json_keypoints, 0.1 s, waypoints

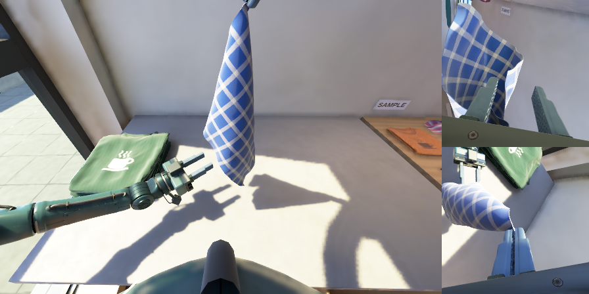R 511 -56 1342, 34 47 -81, 47 66 58, 2. L 494 51 944, 54 -83 11, 84 55 0, 47. Base. Head 0 41. Camera 114 0 1340, 75 0 -66, 0 -100 0
{"right": {"points": [470.8, -112.4, 1439.9, 506.2, -63.0, 1335.9, 516.5, -48.6, 1348.5]}, "left": {"points": [428.7, 151.2, 930.6, 521.7, 69.5, 943.9, 466.0, 33.1, 943.7]}, "base": [0.0, 0.0, 0.000], "head": [-0.001, 0.722]}

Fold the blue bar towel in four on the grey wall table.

{"right": {"points": [470.1, -112.6, 1439.7, 505.8, -62.5, 1336.2, 515.3, -49.3, 1347.8]}, "left": {"points": [453.9, 133.5, 926.6, 539.9, 45.3, 945.1, 481.4, 13.5, 945.2]}, "base": [0.1, 0.0, 0.000], "head": [-0.001, 0.735]}
